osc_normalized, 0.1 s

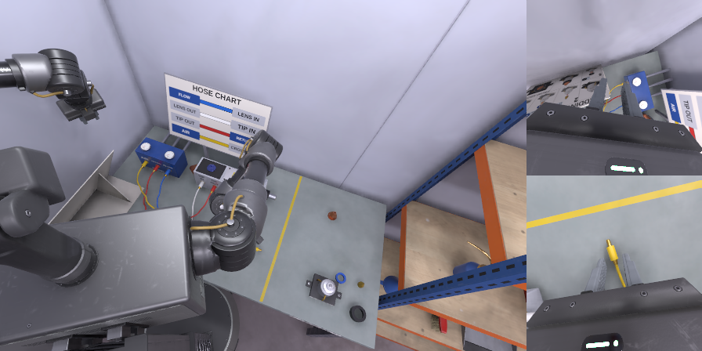R 189 -353 44, -19 -32 -93, -87 50 0, 30. L 615 137 399, 36 22 -91, 48 -88 -2, 27. Base. Camera -106 -240 1063, 51 -19 -84, -22 -97 9

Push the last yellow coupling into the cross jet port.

[-0.004, -0.016, -0.039, 0.000, 0.000, 0.000, 0.46, 0.000, 0.000, 0.000, 0.000, 0.000, 0.000, 0.52, 0.000, 0.000, 0.000]
